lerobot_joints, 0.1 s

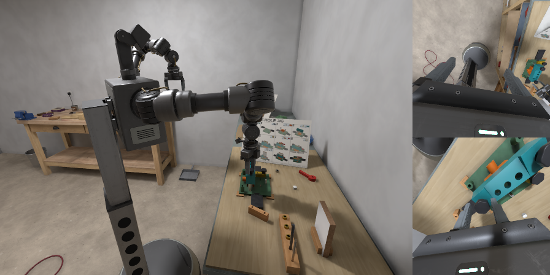R joints 98 41 -123 105 -62 -2 -136, 492 -324 150, 1 -2 -100, 94 33 0, 43. L joints 149 41 -112 133 -73 44 -144, 359 260 488, 1 0 -100, 57 -82 0, 110. Torso joints 889. Base. Camera -112 -998 691, 44 82 -37, 87 -49 -5
{"right_j1.pos": 97.8, "right_j2.pos": 40.5, "right_j3.pos": -123.5, "right_j4.pos": 105.4, "right_j5.pos": -62.1, "right_j6.pos": -2.5, "right_j7.pos": -136.4, "right_grip.pos": 39, "left_j1.pos": 148.8, "left_j2.pos": 40.6, "left_j3.pos": -111.8, "left_j4.pos": 133.5, "left_j5.pos": -72.9, "left_j6.pos": 43.7, "left_j7.pos": -144.3, "left_grip.pos": 100, "t1.pos": 889.1, "forward.pos": 0.0, "left.pos": 0.0, "turn_left.pos": 0.0}

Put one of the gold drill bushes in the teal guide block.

{"right_j1.pos": 97.4, "right_j2.pos": 40.7, "right_j3.pos": -122.6, "right_j4.pos": 105.3, "right_j5.pos": -62.8, "right_j6.pos": -2.5, "right_j7.pos": -129.6, "right_grip.pos": 3, "left_j1.pos": 148.8, "left_j2.pos": 40.6, "left_j3.pos": -111.7, "left_j4.pos": 133.6, "left_j5.pos": -72.8, "left_j6.pos": 43.7, "left_j7.pos": -144.1, "left_grip.pos": 100, "t1.pos": 889.0, "forward.pos": -0.2, "left.pos": 0.0, "turn_left.pos": 0.0}
